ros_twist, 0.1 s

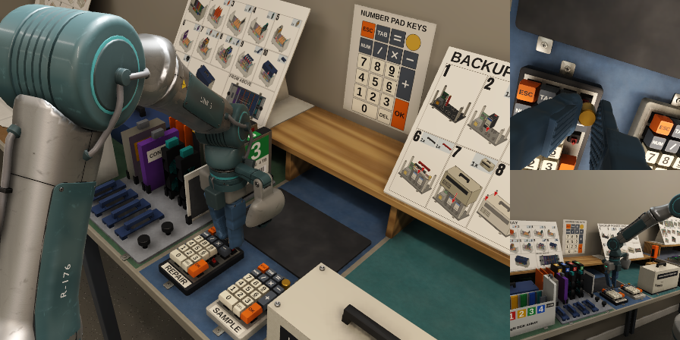R 482 227 55, 1 -7 -100, 9 -99 7, 14. Base. Camera 72 -344 699, 52 64 -57, 78 -63 0

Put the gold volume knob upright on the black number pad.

twist: {linear: {x: 0.000, y: 0.000, z: 0.000}, angular: {x: 0.00, y: 0.00, z: 0.00}}
gripper: {position: 0.008}
cmd_vel: {linear: {x: 0.000, y: 0.000}, angular: {z: 0.00}}
